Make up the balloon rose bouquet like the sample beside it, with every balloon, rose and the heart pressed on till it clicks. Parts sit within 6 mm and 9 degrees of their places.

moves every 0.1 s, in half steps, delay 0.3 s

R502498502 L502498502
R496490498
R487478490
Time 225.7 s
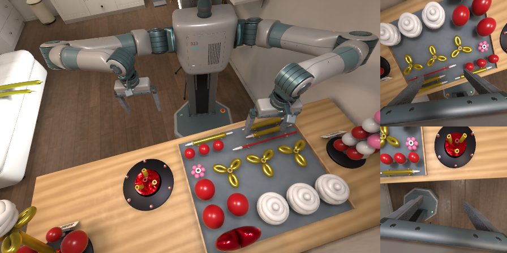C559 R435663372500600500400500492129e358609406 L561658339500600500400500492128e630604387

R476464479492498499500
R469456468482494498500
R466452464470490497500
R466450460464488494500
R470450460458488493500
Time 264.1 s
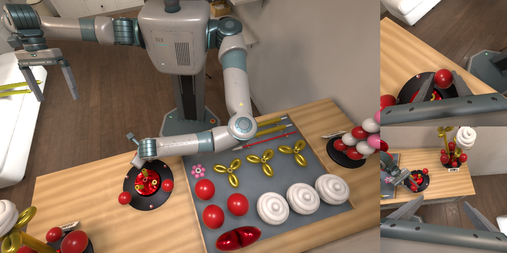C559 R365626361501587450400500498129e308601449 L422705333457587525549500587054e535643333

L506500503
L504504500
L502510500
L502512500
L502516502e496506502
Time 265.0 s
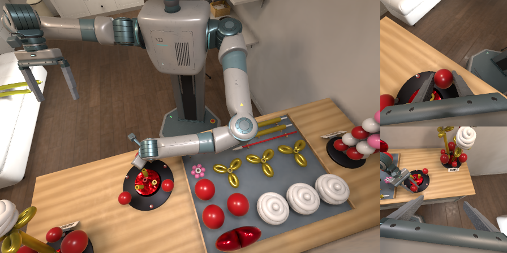C559 R364626361501587450400500498129e308601449 L423707333456587524549501587054e536644334

L504526500
hold
L504522500
L504508500
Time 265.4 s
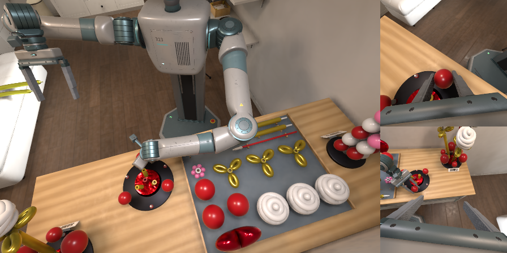C559 R365625361501587450400500498129e308600449 L423709333455586524549501587054e536645334

L504494500
L504492500
hold
hold
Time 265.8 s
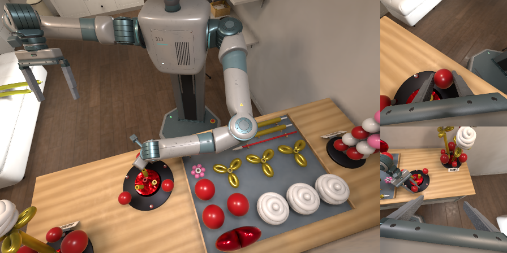C559 R364626361501587450400500498129e308601449 L423710333455586524549501587054e536645334

hold
hold
L502490500500500500524
hold
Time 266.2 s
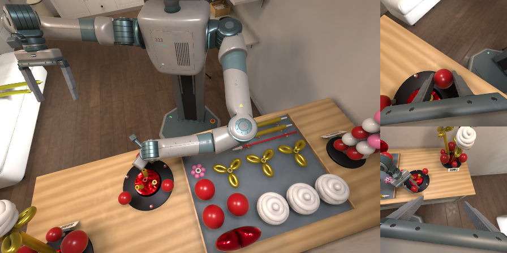C559 R364626360501587450400500498129e308601449 L423710333456587524549501587054e536645334

hold
hold
L504498502
L512482499
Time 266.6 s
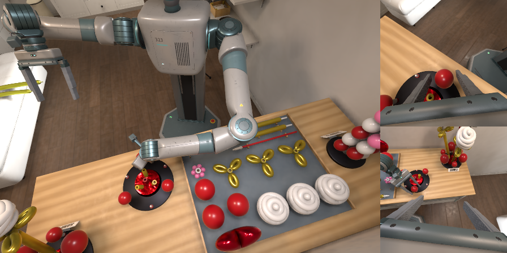C559 R364625361501587450400500498129e308600449 L423709333456587523549502587078e536644334

L523464493500500500534
L549442479500504500500
L574434466500508500500
L598436453502510500500e570464500
L611448446502512500500e578470505
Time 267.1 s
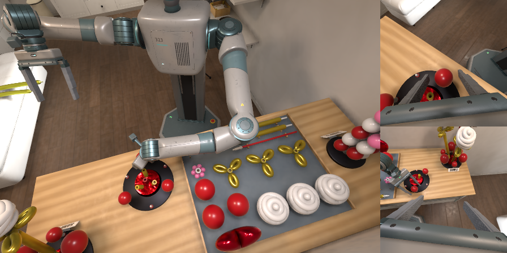C559 R364626361501587450400500498129e308601449 L425705332456587524549501587112e539642334

L619462441502512502500e580478509
L622472439502514502500e575486512
L624478439502512500500e569488514
L621480441502512500500e561492515
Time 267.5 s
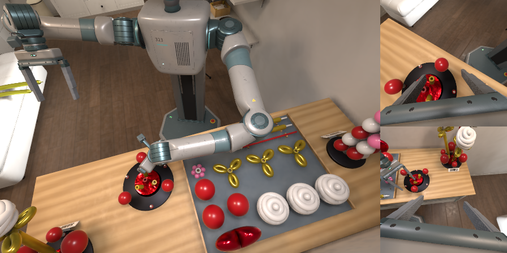C559 R365626361501587450400500498129e308601449 L438696326457586526553501585112e549637334

L624482439502512500500e555490514
L624484439502512500500e549488514
L624484439502512500500
L623484441500512500500
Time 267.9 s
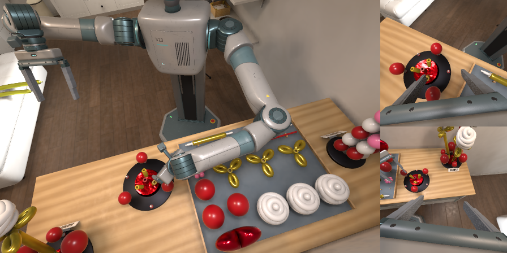C559 R364626361501587450400500498129e308601449 L461692314458586530560501580112e564634337

L623484441500512500500
L619484443500512500500
L598486453500510500500e512484503
L574490464
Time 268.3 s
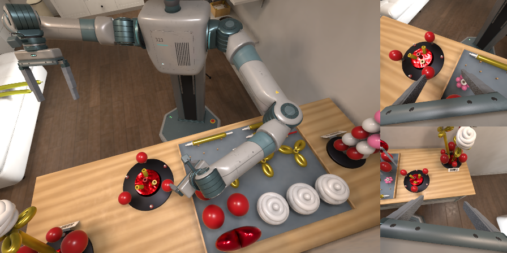C559 R364626361501587450400500498129e308601449 L479689304460585534565500576112e570633339

L544494481500504498500
hold
hold
L500498502500500500500
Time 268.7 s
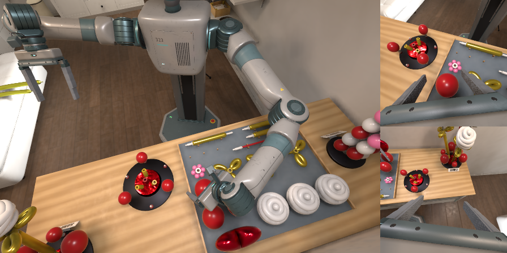C559 R365625360501587450400500498129e308601449 L497687296462585537569500572112e574631340

hold
L502502502
L502516502
L502536502
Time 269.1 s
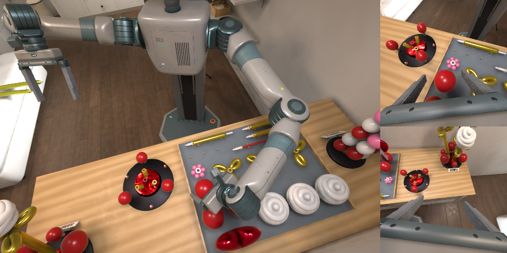C559 R364626361501587450400500498129e308601449 L499687295462585537570500571112e574630340

L502564502
L502586502
L502586502
L500568502e488532503
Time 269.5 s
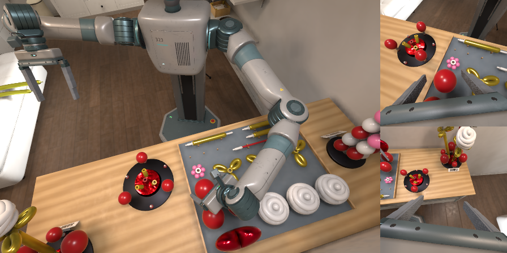C559 R365626361501587450400500498129e308601449 L499691295462585537570500572112e573632340

L502542502e492516501
L502522502
L502510502
hold
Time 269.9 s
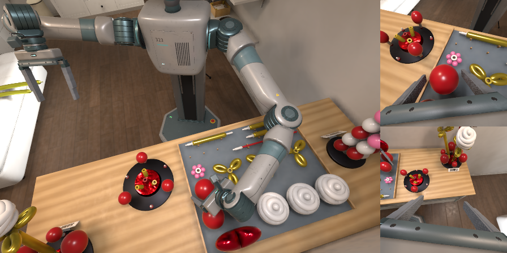C559 R365626360501587450400500498129e308601449 L499704295462585537570500572112e572639340

hold
L502498502498500500470
hold
hold
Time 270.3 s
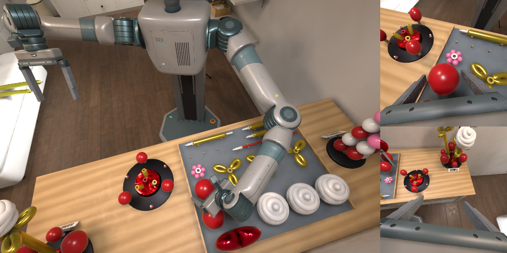C559 R365626361501587450400500498129e308601449 L499706295462585537570500572112e572640340

hold
L502494500
L500478500
L500456502
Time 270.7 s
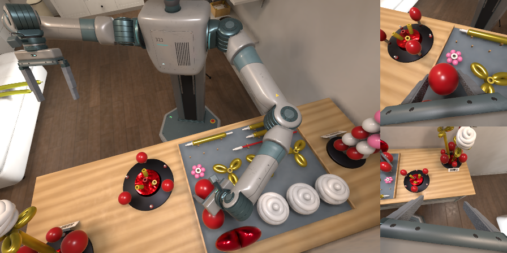C559 R365626361501587450400500498129e308601449 L499706295463585537570500571085e572640341

L498422502500494500500
L494394499500488500500
L477380493500476502500e513444495
L451384488500466502500
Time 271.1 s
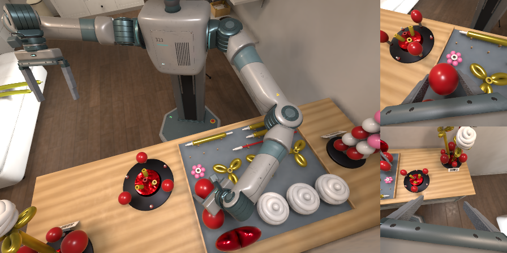C559 R365626360501587450400500498129e308601449 L499701295462585536569500572085e573637340

L418408481502460502500
L392438474502458500500
L377474470502460500500
L371502467500460500500e428498476
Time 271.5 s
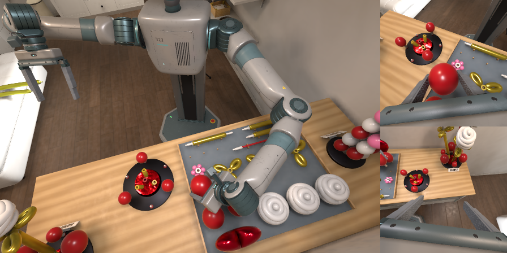C559 R365625361501587450400500498129e308601449 L494683293457585530559501581085e575630340

L373526468500462502500e424508477
L375542468498462502500
L381554469498462502500
L385564471498462500500
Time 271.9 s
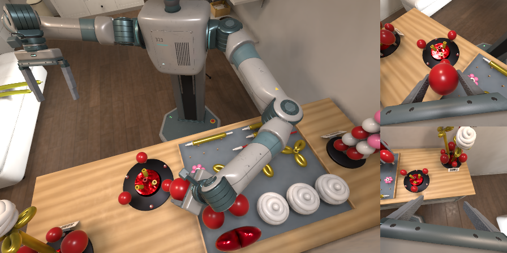C559 R364626360501587450400500498129e308601449 L473679288452585520538499593085e566627336

L388570471498462500500
L396570472498466502500e416534493
L416560479498472502500e426524494
L439546483498478502500e444520498
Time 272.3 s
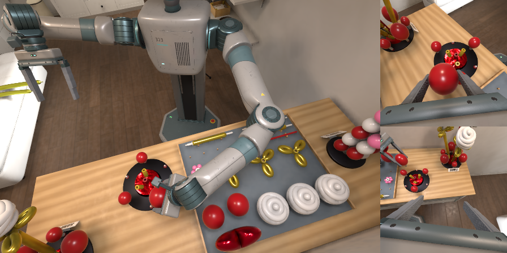C559 R364626361501587450400500498129e308601449 L453688282448585509517499599085e553630333

L467526490
hold
L500502500500498500500
hold
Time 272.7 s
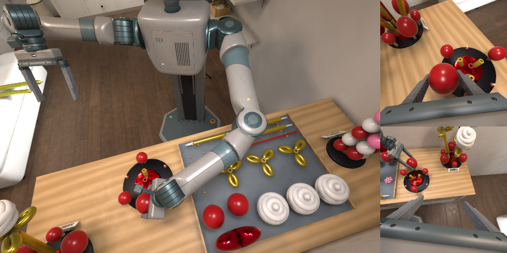C559 R364626361501587450400500498129e308601449 L438698278447585501501500600085e541635332

hold
L502502504498500500494
L504506504
L504510504
L504514502
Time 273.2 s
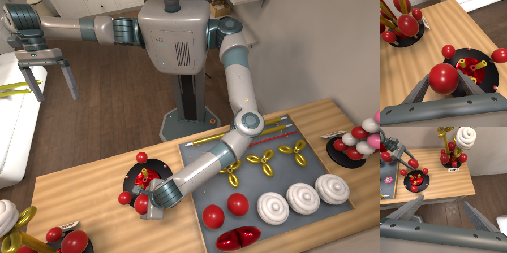C559 R364626361501587450400500498129e308601449 L437699278447585500499500600085e539635332

L504516502
L502520502
L502528502
L502534502
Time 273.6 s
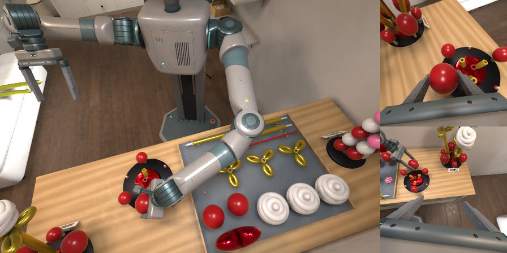C559 R364626361501587450400500498129e308601449 L437702278447585499499501600083e539637333

L502526502
L502526502500500498500
hold
L504522502
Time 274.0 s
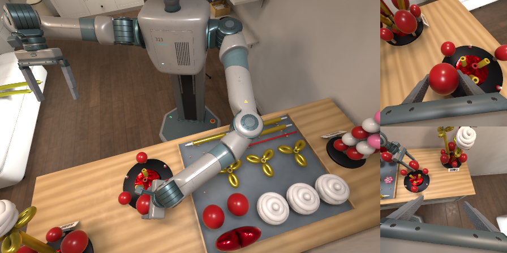C559 R365625361501587450400500498129e308600449 L437704278447585499499501600085e539639333

L504510502
L504498502
L504494502
hold
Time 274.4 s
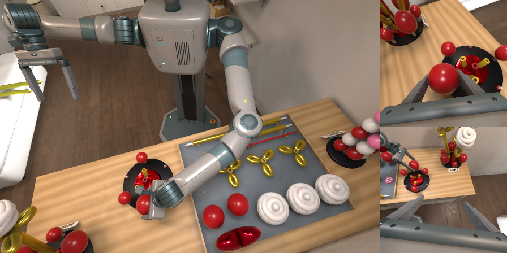C559 R365626361501587450400500498129e308601449 L437704278447585499499501600087e538639333

hold
hold
hold
L502494502500500500524
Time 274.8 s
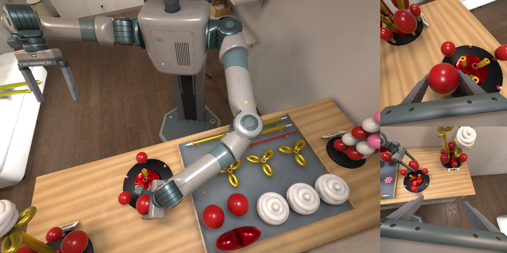C559 R364626360501587450400500498129e308601449 L437704278448585499499501600088e539639333

hold
hold
hold
L504496502
L512482503
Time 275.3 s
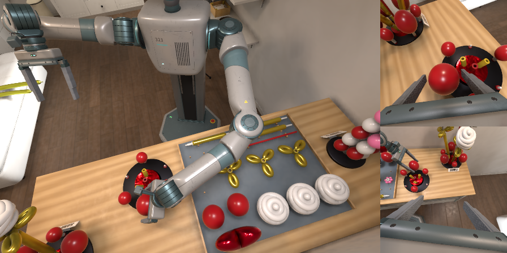C559 R364625361501587450400500498129e308600449 L437704278448585499499501600112e539638333

L526464503500498500500
L548444499500488500500e551462498
L569432494500476500500
L586432487500464500500
L599436483500458502500
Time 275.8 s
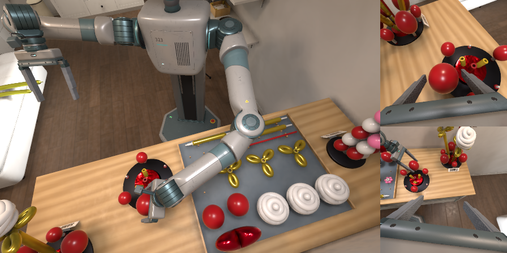C559 R364626360501587450400500498129e308601449 L439702278448585499499501600112e540637333

L607446480500454502500
L613450476500454502500
L616456475500454500500e588466526
L618458475502456500500e581464527
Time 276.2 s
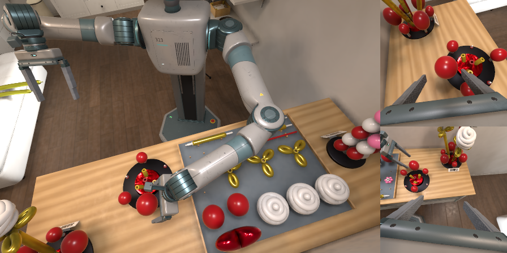C559 R365626361501587450400500498129e308601449 L454690276449585488478501598112e560628335

L620462475502456500500e579466531
L620464475500456500500e573470530
L618470475500454500500
L613476476500454500500
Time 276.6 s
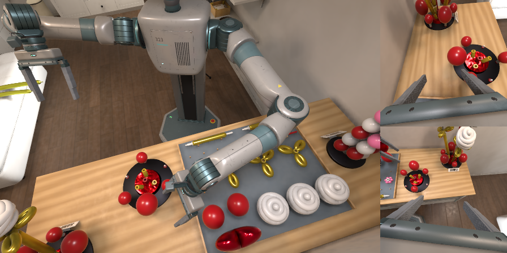C559 R364625361501587450400500498129e308601449 L473682271454585474453501588112e575622340

L607486480500454500500
L597494481500456500500
L582518485500456500500
L564538487500458500500
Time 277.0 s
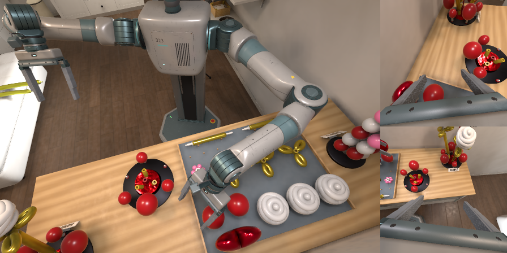C559 R365626361501587450400500498129e308601449 L490678267461585464433501574112e584619344

L539552492500470500500
L519552496e498520500
L506536501
hold
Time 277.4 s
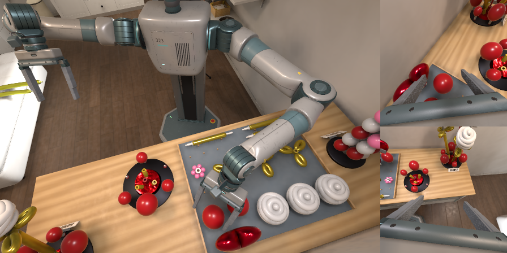C559 R365625361501587450400500498129e308601449 L506681264472585455415500552112e591620348

hold
hold
hold
L502516502
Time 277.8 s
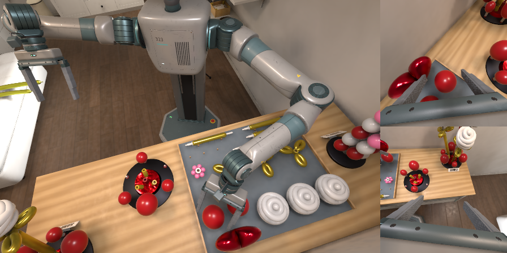C559 R365626361501587450400500498129e308600449 L507687264474585454413500549112e591622348

L502536502
L502568502
L500586500
L500586502
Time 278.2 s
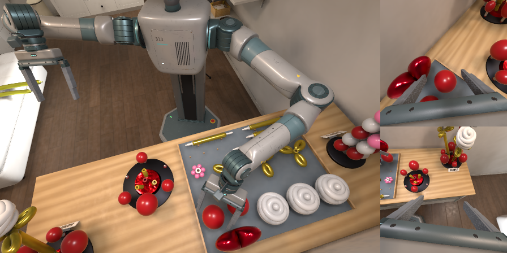C559 R365626361501587450400500498129e308600449 L507688264474585454413500549112e591622348

L502568502e490532497
L502540502
L502522502
L500506502
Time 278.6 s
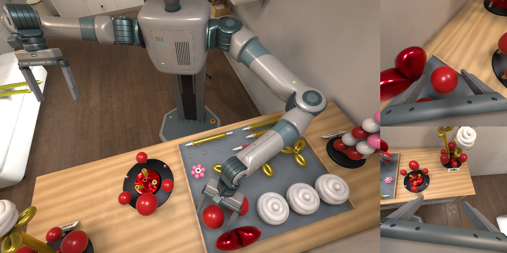C559 R365626360501587450400500498129e308600449 L507703263474585454413500549112e590630348

hold
hold
L502498502500500500470
hold
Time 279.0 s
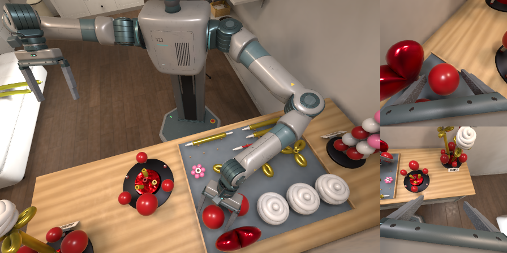C559 R365625361501587450400500498129e308601449 L507706264474585454413500549112e589631348

hold
hold
L502494502
L500478502
L500454502
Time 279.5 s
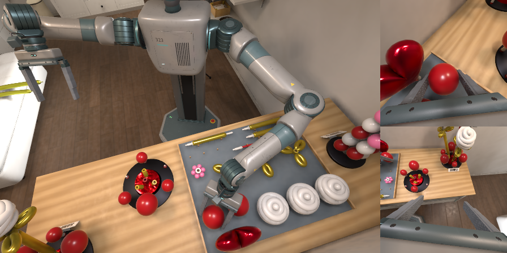C559 R365626361501587450400500498129e308601449 L507706264474585454413500549086e589631348

L496418504500502500500
L489390507
L466380516500506500500e493438491
L440390530500508500500
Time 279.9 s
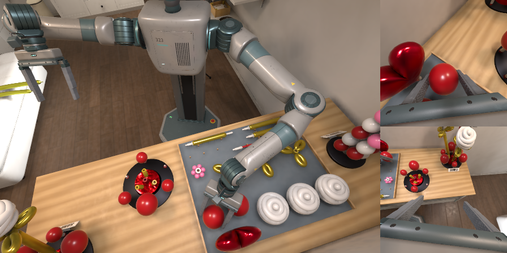C559 R365626360501587450400500498129e308601449 L507704264474585454413501549085e590630348

L411412542500510500500
L392434550500510500500
L379456555502510500500
L375470558500508500500e422484461
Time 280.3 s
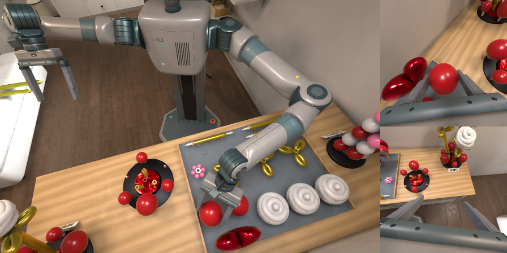C559 R365625361501587450400500498129e308601449 L501683266473585454414501552085e588619346

L373482560500508500500e420490463
L373490560500508500500e413488464
L373498560500508502500
L373504560500510502500
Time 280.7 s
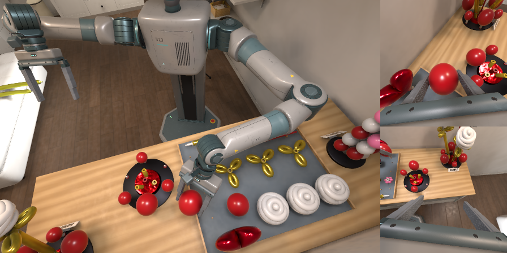C559 R364626360501587450400500498129e308600449 L480676275471585456417501556085e576616340

L373510560500510500500
L375516560500508500500e392510474
L375522558500508500500e390512478
L377530559500508502500e389516484
